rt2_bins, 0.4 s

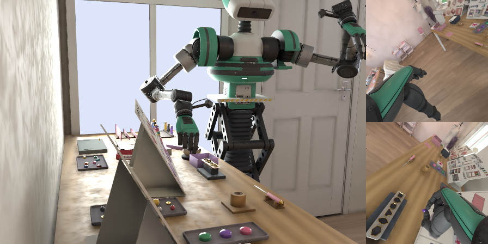R 460 -361 90, -1 0 -100, 100 2 -1, 0, tips 17 35 106, 19 55 108, 7 45 64, -10 43 57, -22 41 52. L 434 275 439, 0 0 -100, -100 0 0, 96, tips 15 12 123, 21 -106 124, 4 -106 125, -13 -107 122, -28 -104 102. Base. Camera 1620 -643 391, -97 21 -15, 21 98 1

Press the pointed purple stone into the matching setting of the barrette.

0 128 128 124 128 128 128 255 128 127 128 127 128 129 128 127 130 128 127 129 128 128 129 128 128 128 128 128 128 0 128 128 128 128 128 128 128 128 128 128 128 128 128 128 128 128 128 128
